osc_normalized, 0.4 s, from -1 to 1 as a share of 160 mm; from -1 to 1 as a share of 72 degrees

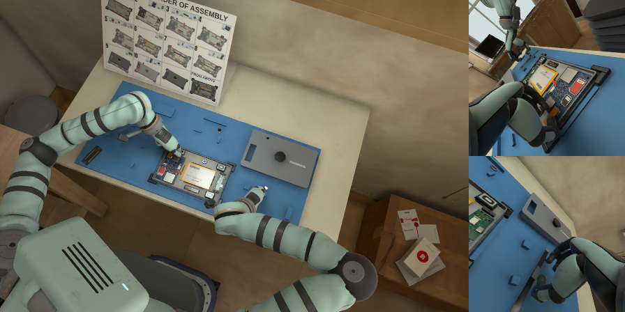R 445 -203 31, 2 -9 -100, 94 -33 5, 14, tips 14 21 91, 15 59 92, 6 36 62. L 502 87 19, 0 0 -100, 14 99 0, 6, tips 15 -25 91, 15 -52 92, 5 -36 61. Base. Camera 197 -206 996, 35 10 -93, 36 -93 3

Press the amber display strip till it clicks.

[0.000, 0.000, 0.000, 0.000, 0.000, 0.000, 0.65, 0.000, 0.000, 0.000, 0.000, 0.000, 0.000, 0.000, 0.000, 0.000, 0.014, -0.003, 0.000, 0.000, 0.000, 0.000, 0.94, 0.000, -0.024, 0.000, 0.002, 0.025, 0.001, 0.000, 0.001, 0.006, 0.000, 0.000, 0.000]
